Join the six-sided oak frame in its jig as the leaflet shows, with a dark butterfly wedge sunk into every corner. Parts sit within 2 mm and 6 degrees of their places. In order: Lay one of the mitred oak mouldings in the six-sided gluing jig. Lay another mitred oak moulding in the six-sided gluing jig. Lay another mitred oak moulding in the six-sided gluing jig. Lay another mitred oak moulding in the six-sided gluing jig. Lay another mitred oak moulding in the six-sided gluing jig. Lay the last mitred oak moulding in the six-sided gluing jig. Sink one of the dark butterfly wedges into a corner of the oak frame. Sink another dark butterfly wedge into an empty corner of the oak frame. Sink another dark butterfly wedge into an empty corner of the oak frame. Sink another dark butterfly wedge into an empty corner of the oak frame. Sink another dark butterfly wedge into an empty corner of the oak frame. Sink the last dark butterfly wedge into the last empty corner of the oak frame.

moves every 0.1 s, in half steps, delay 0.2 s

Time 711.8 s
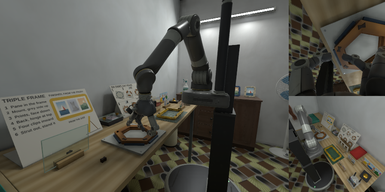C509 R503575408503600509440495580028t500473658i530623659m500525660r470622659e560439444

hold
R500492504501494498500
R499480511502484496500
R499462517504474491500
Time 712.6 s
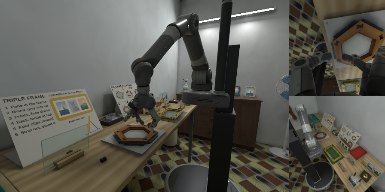C509 R503566412508599512422499562028t500473658i530623659m500525660r470622659e559436448

R507458508468430474500
R501474498458430480500
R495486491452430489500
R489496486450430499500
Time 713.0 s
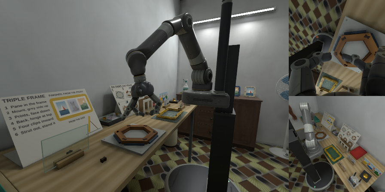C509 R505554414522598501403522512028t500473658i530623659m500525660r470622659e555431461

R480504482447432508500
R468512478452432517500
R458518476457430526500
R450526470463430536500e463522527
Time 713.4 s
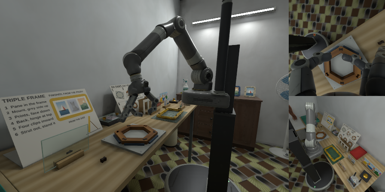C509 R501554410526594478413513453028t500473658i530623659m500525660r470622659e548431474

R443532467470430541500e464528516
R441538461479430545500
R437546455488432550500
R438550444497434549500
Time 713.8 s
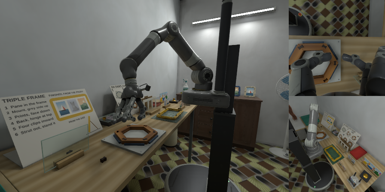C509 R490559403516593467452478415028t500473658i530623659m500525660r470622659e540436480

R439550436501434549500
R448546436503440546500
R459538441505450540500
R469526452505464531500
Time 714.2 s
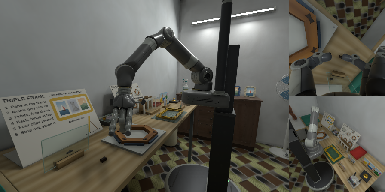C509 R476570391500595469510469405028t500473658i530623659m500525660r470622659e532446474

R479518464502474523500
R490512480500484513500
R497504492
hold
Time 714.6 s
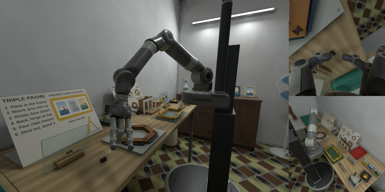C509 R470575382489595470540477411028t500473658i530623659m500525660r470622659e530453466

hold
R500502500501500503500
R495502497504494502500
R491504496506488501500
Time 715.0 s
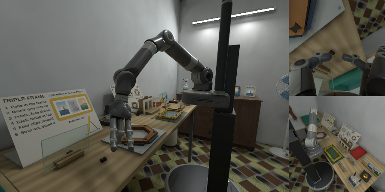C509 R470576382488595470541477412028t500473658i530623659m500525660r470622659e530453465

R486506496510480498500
R484508492514472498500
R478514490517466497500
R476518489520464496500
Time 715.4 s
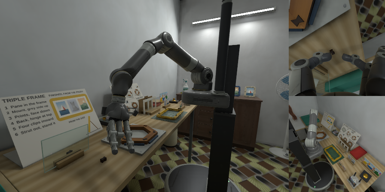C509 R467577381491596474551482416028t500473658i530623659m500525660r470622659e528457463

R476518491521464499500
R477516492521468499500
R484516492518472500500
R486514491513476500500
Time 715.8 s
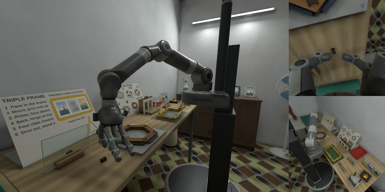C509 R462581379499599488572492432028t500473658i530623659m500525660r470622659e525470456

R487510494511482501500
R491508496509488500500
R496504498506494501500
R499502502502498501500
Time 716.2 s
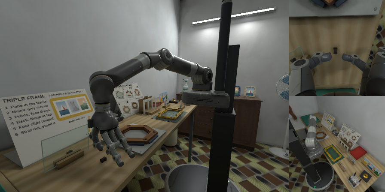C509 R459583378501600497583498444028t500473658i530623659m500525660r470622659e525483447

hold
hold
R499508497t500505500i500502498m500496500r500502498
R497518496m500495500
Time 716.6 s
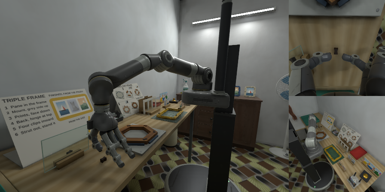C509 R459584378501600499584499446028t500473658i530623659m500525660r470622659e526486445

R496526498
R498526499t500501499i500502498m500498499
R501520498500500500500t500501500m500499500
R501516498t500500499m500497499
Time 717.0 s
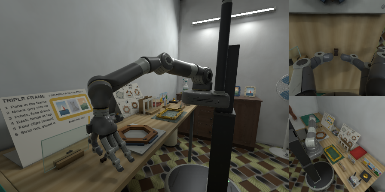C509 R458588377501600499584499446020t500478658i530622659m500520660r470621660e525489444

R498512499t500501500i500503497m500499500
R499508502i500502498m500497499
Ri500505496m500501501r500505496
hold
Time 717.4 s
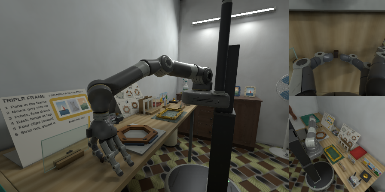C509 R458591377501600499584499446017t500478657i530621660m500519659r470621660e525493443

Ri500503497r500503497
R500500500t500504500m500496500
Rt500505500m500495500
Rm500495500
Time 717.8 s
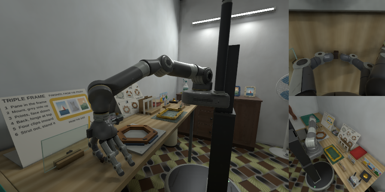C509 R458592377501600499584499446017t500478658i530625657m500519660r470625657e525492444

Rt500504500m500495500
Rt500503500m500495500
Rt500503500m500495500
Rt500500499m500498499r500499501
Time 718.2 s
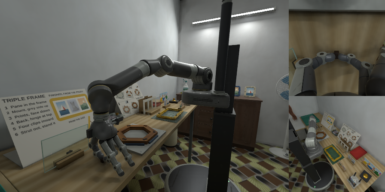C509 R458592377501600499584499446006t500483658i530624657m500513660r470625656e525493444

Rt500502498i500497503m500495497r500496504
Rt500504497i500493506m500492495r500493506
Rt500505497i500493506m500491495r500493506
Rt500506497i500492506m500490495r500492506
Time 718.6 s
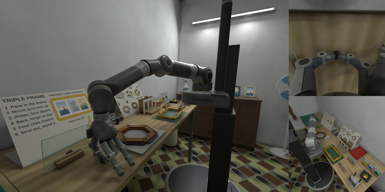C509 R458592377501600499584499446005t500483658i530623658m500512660r470623658e525492444

R500498500i500492506r500492506
R503486504496502503500i500492506r500492506
R507474510490506507500i500492505r500492505
R510470516487510509500i500492505r500492505
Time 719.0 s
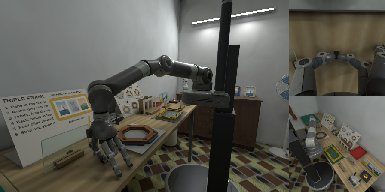C509 R459592377501600499584499445005t500483658i530613666m500512661r470613666e525493443

R515476520483512512500i500493504r500493504
R518482522481512513500i500492504r500492504
R521482530477514516500
R524484533474516517500i500495503r500494503
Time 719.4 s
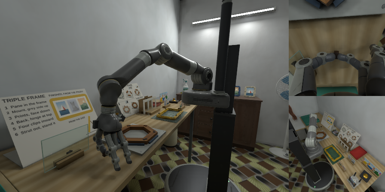C509 R461586380492599489579499439005t500483658i530604672m500511661r470604672e525475452

R526486534475516519500i500495502r500494502
R528488535477518520500
R530488536475518519500
R531488541475520519500
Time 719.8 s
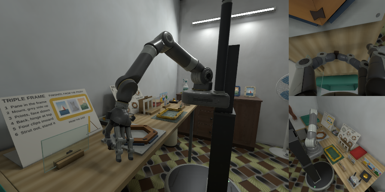C509 R465583387476593473571498430005t500483658i530596676m500511660r470595676e529456463

R534488549478522518500
R537484553482524516500e584456442
R537480562482526514500
R539480582484530506500
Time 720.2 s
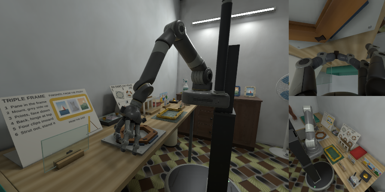C509 R473580397458583463559494420005t500483658i530595676m500511660r470594676e544442457

R547484597486536498500
R552490602489538490500
R552498602491540487500
R547504597495544482500
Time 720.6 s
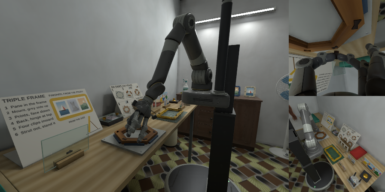C509 R482576416447578465538484409005t500483658i530595676m500511660r470594676e556433455

R542506590498546475500
R539506578502546468500
R532506568504544462500
R526504557506540459500
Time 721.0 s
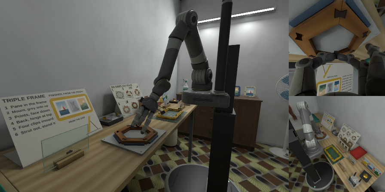C509 R492576437450584479502477403005t500483658i530595676m500511660r470594676e562427461

R522502548506536459500
R518500537505532461500
R514502531504526462500
R510504525504520469500
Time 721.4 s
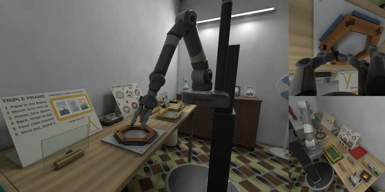C509 R499577450473596494468485407005t500483658i530595676m500511660r470594676e562424468

R507502519504516473500
R505500513501512478500
R502502510501508485500
R502502505
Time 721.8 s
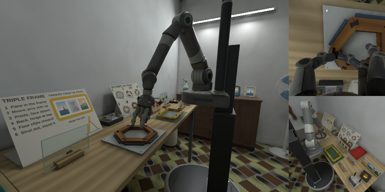C509 R501578455493600499452496413005t500483658i530595676m500511660r470594676e558425471

hold
R501498498
hold
hold
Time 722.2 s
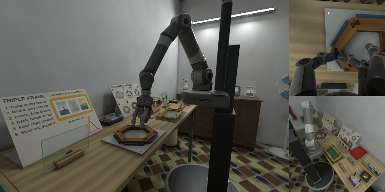C509 R502578456498600499449498414005t500483658i530595676m500511660r470594676e556426472

R500500500501500498500
R499502502
R496508503504498497500
R496510503
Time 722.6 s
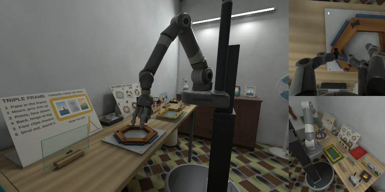C509 R502578456499600499449499414005t500483658i530595676m500511660r470594676e556426472

R499510502
R499510502
R501510503
R500510500
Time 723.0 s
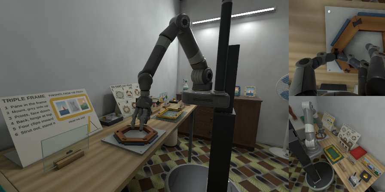C509 R501580456500600501450501413005t500483658i530595676m500511660r470594676e553428470

R500510500
R500510500
R500508500
R500506500
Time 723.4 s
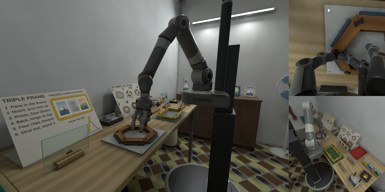C509 R501582456500600501450501413005t500483658i530595676m500511660r470594676e552429470

R502506501
R502506501
R500508500
R500508500
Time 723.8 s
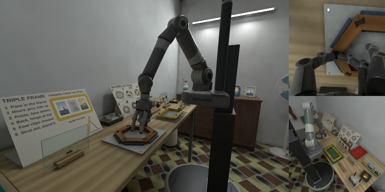C509 R502584456500600501450501413005t500483658i530595676m500511660r470594676e551430470

hold
hold
R499500502m500492495
Rt500503499m500496498
R500500500t500499500m500501500
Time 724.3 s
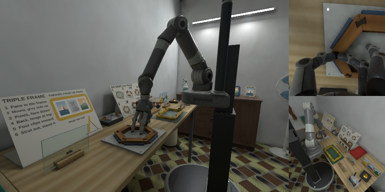C509 R502585456500600501450501413005t500483658i530595676m500511660r470594676e550431469

Rt500498500m500502500
Rt500496500m500503500
Rt500497500i500507497m500505500r500507497
Rt500499500i500512494r500512494
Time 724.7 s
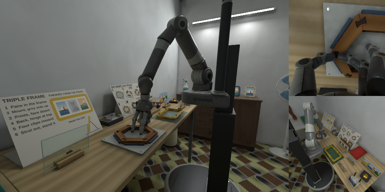C509 R501585456500600501450501413008t500482658i530595676m500513660r470594676e550431469

Rr500511494
Rm500502500
Rt500499500i500511493m500502500r500510494
R500498500i500514491r500514491
